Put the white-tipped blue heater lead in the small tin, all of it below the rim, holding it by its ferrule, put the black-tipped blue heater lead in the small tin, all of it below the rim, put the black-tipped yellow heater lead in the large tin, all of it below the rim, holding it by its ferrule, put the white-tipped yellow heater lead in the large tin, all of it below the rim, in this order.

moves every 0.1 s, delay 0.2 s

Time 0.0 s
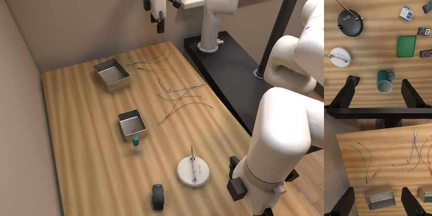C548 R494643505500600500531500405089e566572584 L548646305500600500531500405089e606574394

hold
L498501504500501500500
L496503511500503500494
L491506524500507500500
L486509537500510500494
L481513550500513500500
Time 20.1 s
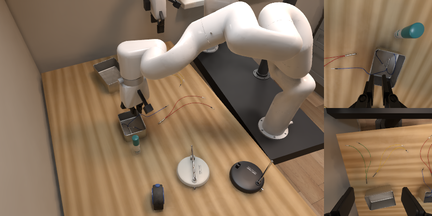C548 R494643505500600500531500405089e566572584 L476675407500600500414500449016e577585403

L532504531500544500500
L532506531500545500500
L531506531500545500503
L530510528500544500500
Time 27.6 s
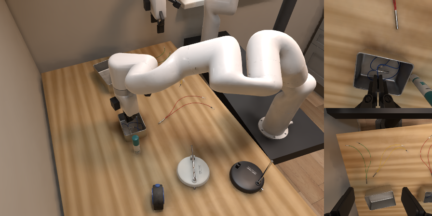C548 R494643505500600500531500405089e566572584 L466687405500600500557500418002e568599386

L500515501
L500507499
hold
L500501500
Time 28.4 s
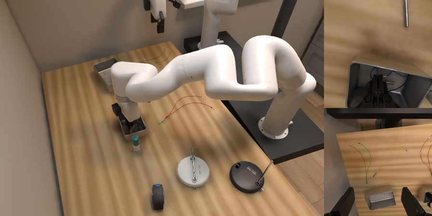C548 R494643505500600500531500405089e566572584 L466695406500600500557500418002e566602385

hold
hold
hold
hold
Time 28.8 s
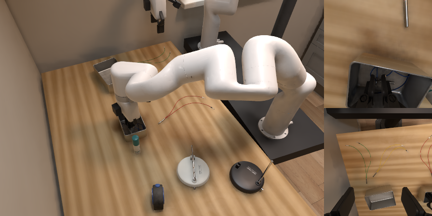C548 R494643505500600500531500405089e566572584 L466695406500600500557500418016e566602385

hold
hold
hold
R502503497503505497500 L500493500
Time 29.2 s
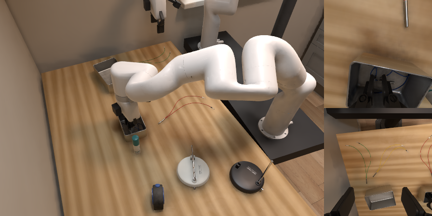C548 R494643505500600500531500405089e566572584 L466695406500600500557500418016e566602385

R504507493505511494490 L500485500
R508515487507521495500 L499473500
R513520483506530498483 L500466499
R517526478504538501500 L499456498
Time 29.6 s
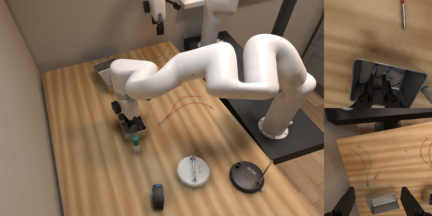C548 R495645503505600504522503403082e565572580 L466691406500600500557500418016e567601385

R519529476502543504488 L498449494
R520531476501546505500 L496449486
R522531475500547506488 L495455478
R521530475498547505500 L495468478
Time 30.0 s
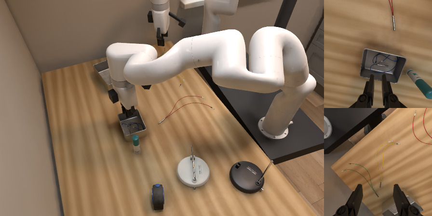C548 R501655495506600507470508405060e564571572 L465674405499600500557500418016e570597387

R521531475497547505488 L497480485
R520531475497546504500 L498491494
R521531474498547503488
R521531474498547502500
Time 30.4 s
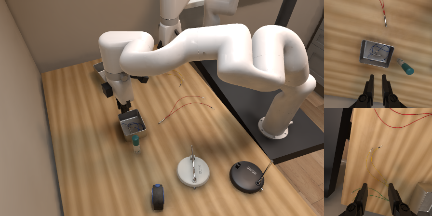C548 R509666485502600503419503441040e564571568 L464662398500600500557500418016e570596388

R521530475498547502491
R519528477499543501500 L500499500
R516524479499537501497
R512518484499528501500
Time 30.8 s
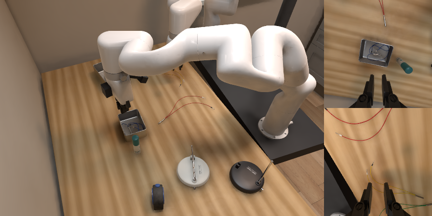C548 R517678475500600501400500500024e563571560 L463662397500600500557500418016e570596388

R508512490499518500500
R504505495499508500500
hold
hold
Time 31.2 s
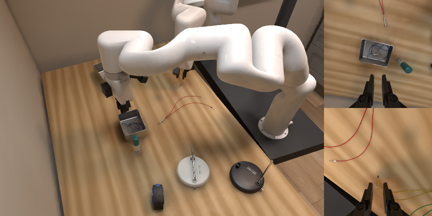C548 R521685470500600500406500534021e562573553 L463661397500600500557500418016e570596388

R500506500500500500500
R500513500
R500523500
R499528500
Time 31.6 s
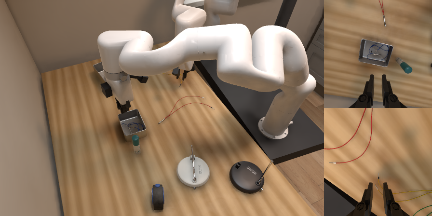C548 R521686470500600500406500535021e562573553 L464661397500600500557500418016e570596388

R500528501
R500522500
R500512498
R500508500
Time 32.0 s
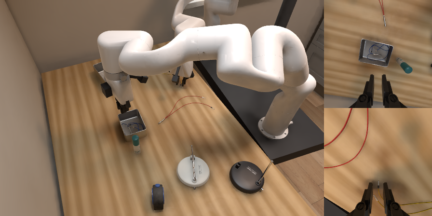C548 R521696470500600501406500535021e560575547 L463661397500600500557500418016e570596388

hold
R500502501
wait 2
R500502501500500500490
R500501501500500500490
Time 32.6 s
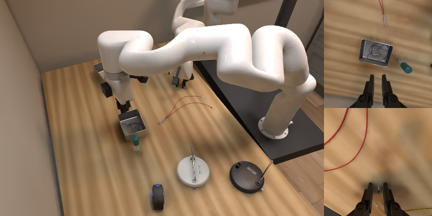C548 R521699469500600500406500535021e559575545 L464661397500600500557500418016e570596388

R500501501500500500490
R500501500500500500488
hold
hold
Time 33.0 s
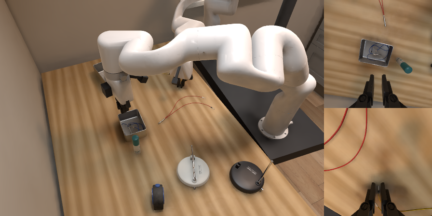C548 R521699470500600500406500535008e559575545 L463661397500600500557500418016e570596388

R499494501 L504499495500498500500
R497485502 L510498488500497500500
R490469505 L521496476500493500500
R481458509 L529495468500491500500
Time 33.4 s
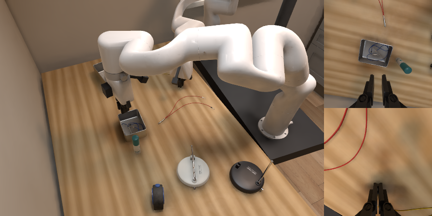C548 R521698470500600500406500535003e559575545 L464661396500600500558500418016e570596388

R467453516 L537494460500488500500
R456455522 L540493457500487500503
R448458527 L542493454501486500500
R445458528 L543493453501486500500e537480502
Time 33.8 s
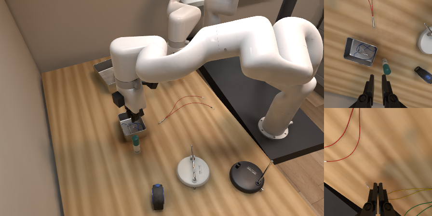C548 R512682474499600499406500535002e561573554 L476659383500600500568500427016e581588385

R444459529 L543493452500486500500
R444460529 L543494454500487499500
R444460529 L542492455500487500500
R446461527 L543493453501486500500
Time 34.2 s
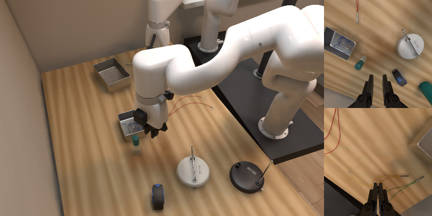C548 R492666485500600499406500535002e561572560 L493657365500600500580500441019e595580386

R451464526 L543493453501486500500
R457468522 L541493455500486499503
R468478517 L540493457500487499500
R479485510 L536494461500489499500
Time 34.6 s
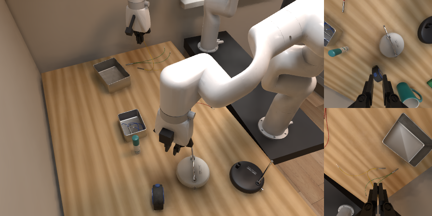C548 R472652496500600499406500535002e557572559 L509654347499600500590501456019e604575392

R491494505 L527496471500492500500
L517496481500494500500
L508499491
R500500500
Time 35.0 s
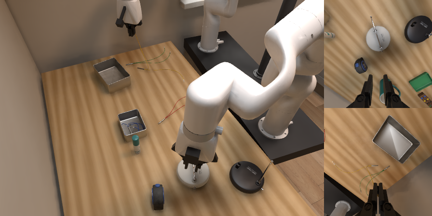C548 R464646500500600500406500535002e554573557 L521652334500600500595500469022e608574395

hold
hold
hold
R500490499500499500500 L500500500
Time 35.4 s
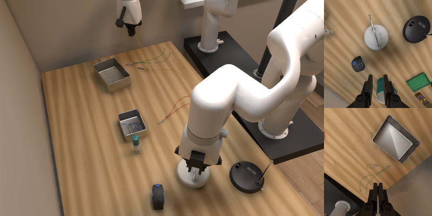C548 R464646500500600500406500535002e554573556 L523651332500600500596500471022e608574395

R500478499500498500500
R500466499500496500500
R501462500500494500500
R501461499501491500500
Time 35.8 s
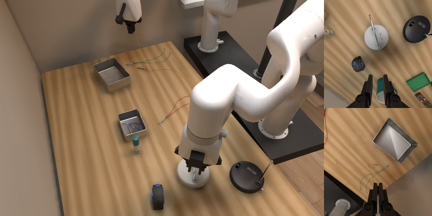C548 R464641499500600500406500533002e554573557 L523651332500600500596500471022e608574395

R500459496500490500500
R497457492500488500500
R494456489499487501500e490506482
R491455484499486503500
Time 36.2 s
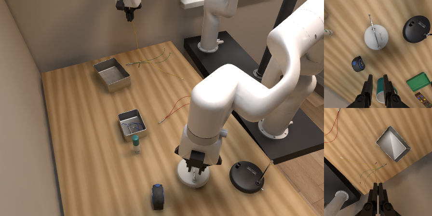C548 R464626499499600499402499522002e554573557 L523651332500600500596500471022e608574395

R489460481498485505500
R484470475497485506500
R481481471496484507500
R478492467496485508500
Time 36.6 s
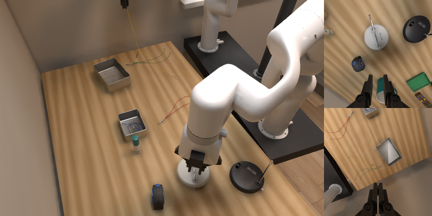C548 R461609492495600497400495502002e550576550 L523651332500600500596500471022e608574395

R477498466495485510500
R475500466495485510500
R477503468495485510500
R479513470497487508500 L500500500
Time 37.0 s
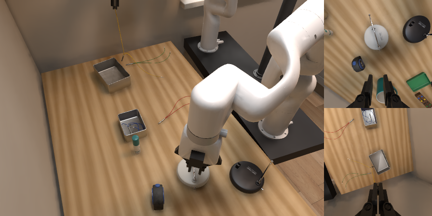C548 R452606480485598489403484482002e544580543 L523651332500600500596500471022e608574395

R482525474499488505500
R485539478502489501500
R488545484504490499500
R490544491505493497500
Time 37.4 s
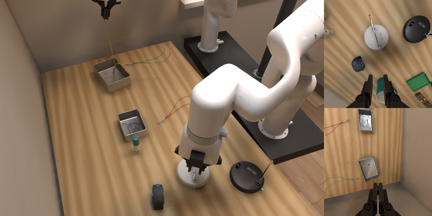C548 R444612469480597484409475466002e540583539 L523651332500600500596500471022e608574395

R491540499505495496500
R490532512505498495500
R489526525505500495500
R486522538505502494500
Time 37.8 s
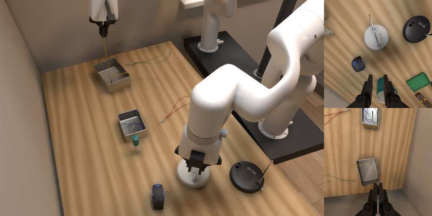C548 R440628466485598488412481456002e535588534 L523651332500600500596500471022e608574395

R484522547506502493500
R483520551505502493500
R483519552504503494500
R483517552503504495500e492501508
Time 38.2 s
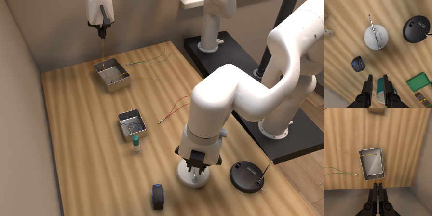C548 R435637481493600496410492457002e532590536 L523651332500600500596500471022e608574395

R485516549502504496500
R489516543502503497500
R492516536501504499500
R497515524500504500500
